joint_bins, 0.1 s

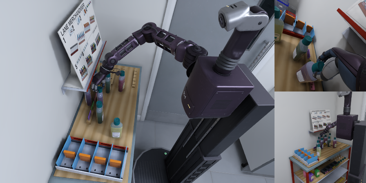R joints 84 63 -115 88 106 -24 -26, 514 -286 180, 0 0 -100, 79 61 0, 27, tips 12 18 104, 20 57 105, 5 58 105, -8 33 51, -18 34 45. Torso joints 871. Base. Camera 447 432 954, -15 -66 -73, -99 10 12

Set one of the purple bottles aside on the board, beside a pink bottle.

133 131 124 134 118 129 142 41 128 128 128 128 128 128 128 128 128 128 128 127 128 128 128 128 128 128 128
